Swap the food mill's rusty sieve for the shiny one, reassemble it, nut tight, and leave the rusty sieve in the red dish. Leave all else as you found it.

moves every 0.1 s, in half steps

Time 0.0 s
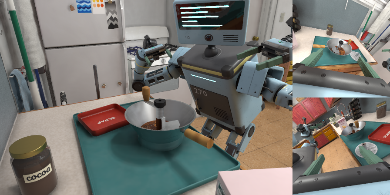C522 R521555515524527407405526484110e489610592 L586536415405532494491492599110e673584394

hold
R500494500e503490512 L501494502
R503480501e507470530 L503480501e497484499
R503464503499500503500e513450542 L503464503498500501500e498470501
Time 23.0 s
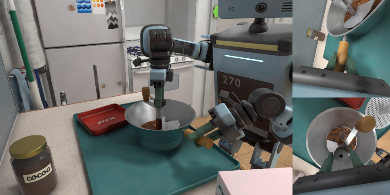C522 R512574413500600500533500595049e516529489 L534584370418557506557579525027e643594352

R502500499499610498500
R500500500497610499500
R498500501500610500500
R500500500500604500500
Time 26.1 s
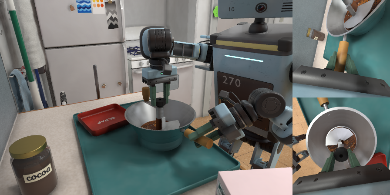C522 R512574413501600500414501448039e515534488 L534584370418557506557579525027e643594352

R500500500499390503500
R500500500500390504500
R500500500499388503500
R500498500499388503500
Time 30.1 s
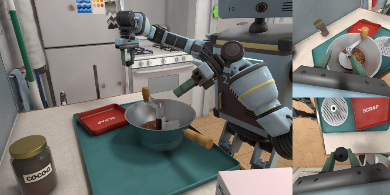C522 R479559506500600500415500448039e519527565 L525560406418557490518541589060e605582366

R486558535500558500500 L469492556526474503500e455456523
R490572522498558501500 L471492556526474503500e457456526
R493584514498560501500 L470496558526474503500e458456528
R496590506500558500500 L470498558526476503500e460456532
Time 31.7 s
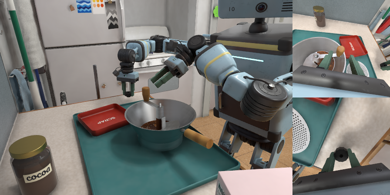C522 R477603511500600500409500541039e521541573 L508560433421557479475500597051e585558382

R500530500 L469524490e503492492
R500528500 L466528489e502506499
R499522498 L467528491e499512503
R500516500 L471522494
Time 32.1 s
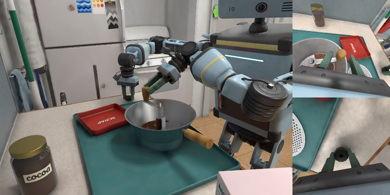C522 R477608510500600500409500541039e521542572 L501566430421558479475500597051e585558382

L476520496
R500506500 L481512498
L490508498
hold
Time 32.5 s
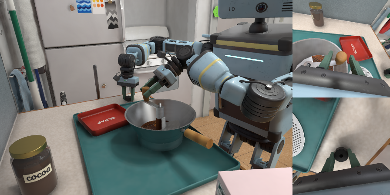C522 R477609510500600500409500541039e521542572 L498568430421557479475500597051e585559383

hold
hold
R501506502500500500519 L498500501500500500460
L498500501500500500460
R498502501 L498498501500500500460
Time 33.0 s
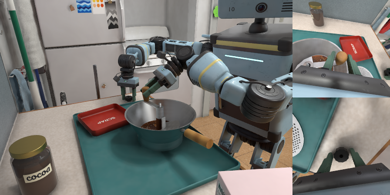C522 R477610511500600500409500541058e521542572 L497569429421558479475500597030e585559382

L501498502501500502470
hold
hold
R500490500
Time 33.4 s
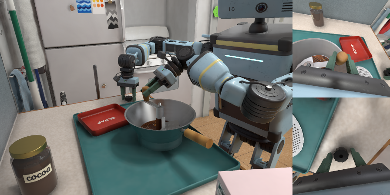C522 R477609511500600500409500541058e521542572 L497569429420557480475500597029e585559382

R500474500
R500464500
R501462502 L500498500
R501470502
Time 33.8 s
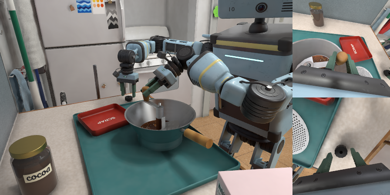C522 R477602511500600500409500541058e521541573 L497569429420557480475500597029e585559382

R500486500
hold
R500500500
hold
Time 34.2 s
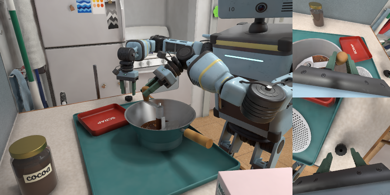C522 R477600511500600500409500541058e521541573 L497568429420557480475500597029e585559382

L500490500
L500474500
R503490497498500501500 L500458500
R504474489496500502500 L501446502
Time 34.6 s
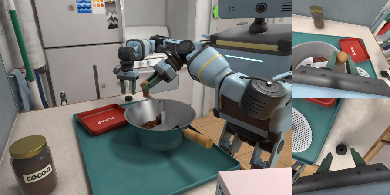C522 R477600510500600499409500541058e521540573 L497563429420557480475499597029e585556383

R506450480495500503500 L500442500
R511426471490498502500 L499440498499500498500
R515412462488498503500 L502432495
R516408458489498505500 L505418491
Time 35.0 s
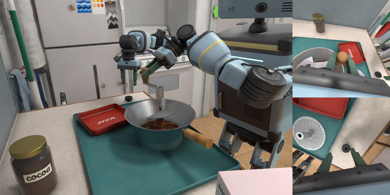C522 R479585504497600493409501540058e521537572 L497550429421558480475500597029e583548384

R518414450487498506500 L517424470
R522424439486498504500 L535454437498500501500
R526438424486498504500 L545480411
R530454409485498507500e485468463 L549494402
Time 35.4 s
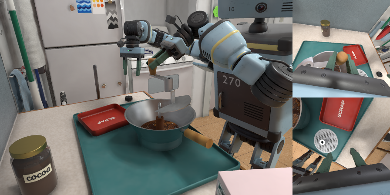C522 R484567488493598481408501539058e519532567 L506538415420557480475500597029e589544375

R532474403485498507500 L550498404
R535490404487498506500 L550500408
R535502404486498504500 L550500408
R534504403486498504500 L549500407
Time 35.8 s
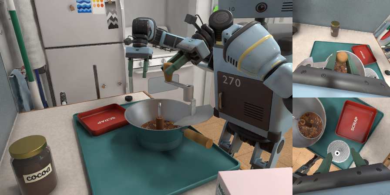C522 R492565467489595472407501538058e515527557 L517538395420557480475500597029e602548359

R533504401487498506500 L549500407
R535506400487498506500e484482437 L549500407
R535504400486498504500e487480433 L544500418
R536504402486498504500 L534498440
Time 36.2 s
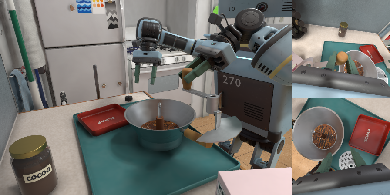C522 R500566445486592463407501536058e512523543 L528538376420557480475500597029e617552348

R534506403487498506500 L519500465
R532504403487498506500 L507498486
R533504405488498503500
R534504407488500503500e500490425
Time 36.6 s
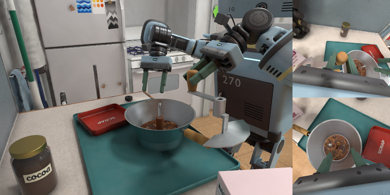C522 R506567426484588456406500535058e510522527 L530538373421557480475500597029e621552345

R530502418489500505500
R523502436491498504500
R512500464 L501498502
R505500487
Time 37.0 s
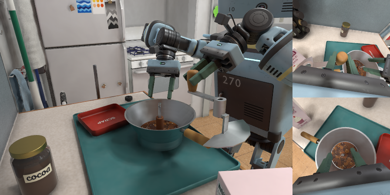C522 R511567412482585451406500535058e511521515 L530538373421557480475500597029e621552345

R500500500498500501500
hold
R500500500
R500508500500500500487
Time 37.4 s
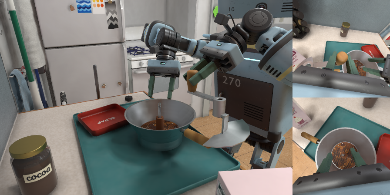C522 R511567412482585450406500535058e511521515 L530538373421557480475500597029e621552345

R500522500
R498540501
R498558501
R498568501
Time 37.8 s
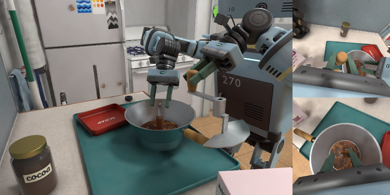C522 R511576412482585450406500535045e509525515 L530539373421557480475500597029e621553345

R498568501e494526496
R500558500
R500546500
R500538500
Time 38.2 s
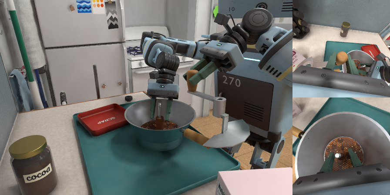C522 R511590412482585451406500535045e508531514 L530538373421557480475500597029e621552346

R500530500
R500520500
R500508500
hold
hold
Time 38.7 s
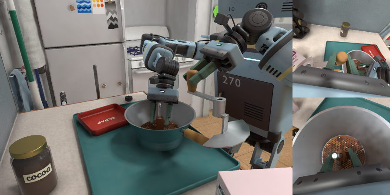C522 R511593412482585450406500535045e508533514 L530538373421557480475500597029e621552346

R500500500500500500460
R500500500500500500460
R500500500500500500465
hold
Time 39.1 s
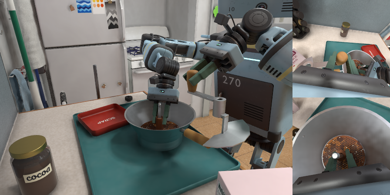C522 R511593412482585450406500535027e508533513 L530538373421557480475500597029e621552346

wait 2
R500490500
R500472500
R500450500
R501438502
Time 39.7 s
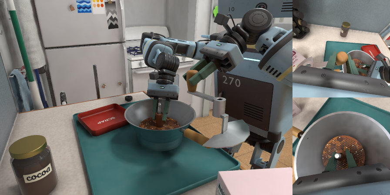C522 R511588412482585450406500535027e508531514 L529538373421557480475500597029e621552345

R501432502e509464505
R501430502e511462504
R501430502e510466502
R500432500e509470500
